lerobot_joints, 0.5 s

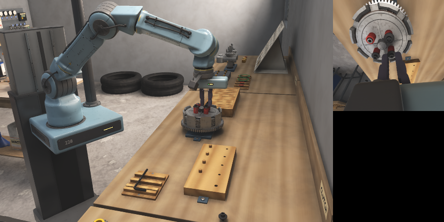R joints -11 48 30 70 -46 81 -107, 616 282 114, 0 1 -100, 81 58 0, 14. Torso joints 482. Base. Camera 1305 -438 460, -73 59 -35, 64 77 -5
{"j1.pos": -11.4, "j2.pos": 47.6, "j3.pos": 30.1, "j4.pos": 69.7, "j5.pos": -46.2, "j6.pos": 80.9, "j7.pos": -106.9, "grip.pos": 19, "t1.pos": 482.2, "forward.pos": 0.0, "left.pos": 0.0, "turn_left.pos": 0.0}

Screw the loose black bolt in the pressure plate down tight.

{"j1.pos": -7.0, "j2.pos": 50.5, "j3.pos": 39.6, "j4.pos": 68.6, "j5.pos": -55.5, "j6.pos": 84.3, "j7.pos": -156.9, "grip.pos": 0, "t1.pos": 482.1, "forward.pos": 0.0, "left.pos": 0.0, "turn_left.pos": 0.0}
